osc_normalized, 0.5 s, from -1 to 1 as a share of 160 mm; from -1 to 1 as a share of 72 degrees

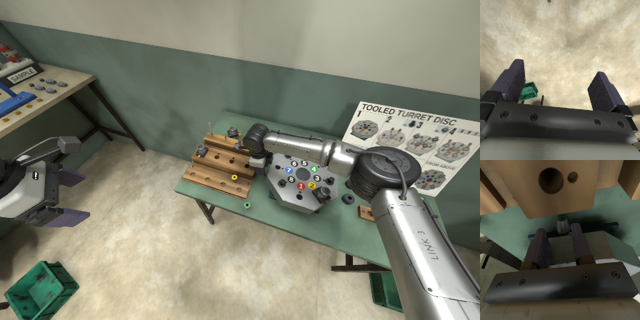R 578 -91 65, -7 -20 -98, 94 -34 0, 33. L 361 358 296, 11 -17 -98, -84 -54 0, 94. Base. Head 0 55. Camera 232 0 628, 57 0 -82, 0 -100 0

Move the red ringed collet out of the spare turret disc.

[-0.006, -0.029, -0.260, 0.000, 0.000, 0.000, 0.29, 0.000, 0.000, 0.000, 0.000, 0.000, 0.000, -1.00, 0.000, 0.000, 0.000, 0.000, 0.000]
